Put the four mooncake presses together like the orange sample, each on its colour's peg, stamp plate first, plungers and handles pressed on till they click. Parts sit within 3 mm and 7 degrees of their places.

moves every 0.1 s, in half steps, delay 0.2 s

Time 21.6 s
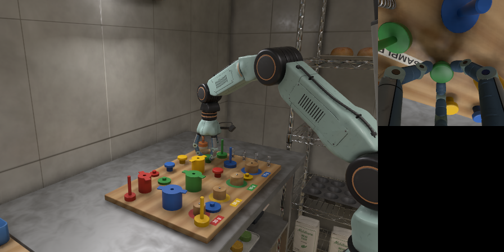C515 R517605529500600500439500421034t500477646i522513646m478513646e559512459

Rt500507497i491495496m509494496
Rt500499500i499500500m501500500
Rt500498500i502501500m498501500
Rt500496500i504502500m497502500
Rt500493500i505503500m495503500
Ri505503500m495503500
Ri503501500m498502500
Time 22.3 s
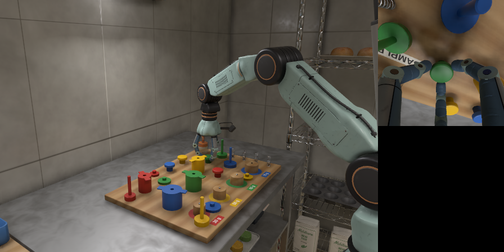C515 R517605529500600500439500421039t500474646i524514646m475514646e559512459

hold
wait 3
R500498500
R500492500
R500484500
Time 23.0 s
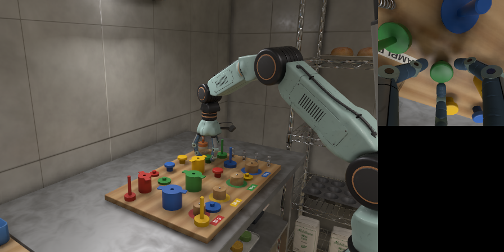C515 R517605529500600500439500421049t500468646i528516646m472517646e559512459

R496470499
R489456494500498500500
R486456490500496500500
R489466492
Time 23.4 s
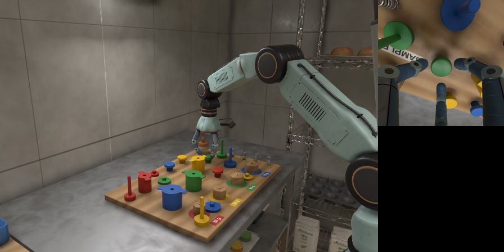C515 R516600529500600500439500421049t500468646i528516646m472517646e560511458

R493480497500498500500
hold
hold
R500500500
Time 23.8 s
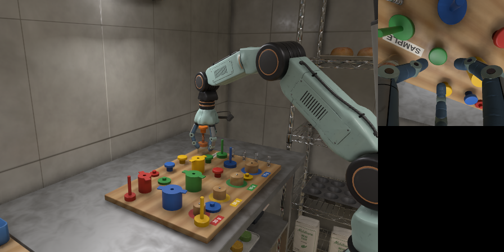C515 R514593527500600500441500420049t500468646i528516646m472517646e560508456

hold
R493498497t500511500i491495500m509494500
R484494490500498500500
R467488481500494500500t500512500i491495500m509494500
R444478469500490500500t500505500i492495500
R428478459500488498500t500505500i496498500m504498500
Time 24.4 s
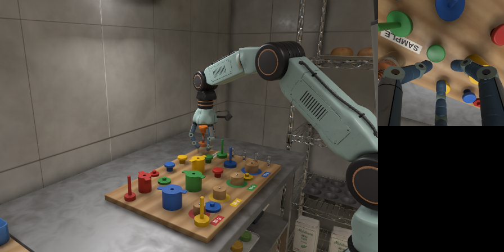C515 R510592525500600500442500418030t500478646i521512646m480512646e558508455

R417482453500486500500i496498500m504498500
R411490450500484500500t500502499i498499499m503499499
R408494448500484500500t500507497i492495496m509495496
R411502450500484500500t500502499i498498499m503498499
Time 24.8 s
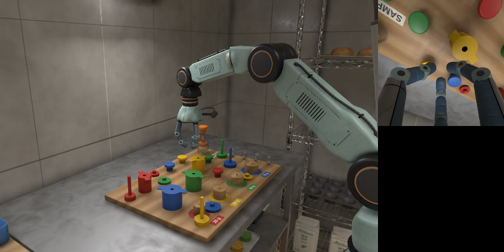C515 R493588515500600500451500413020t500483646i516509646m484509646e551511451

R411508450498484500500t500506498i492495497m508495497
R413518451498486502500t500509496i488493494m511493494
R422526456500488502500t500496502i503502502m496502502
R440530465500490500500m493504504
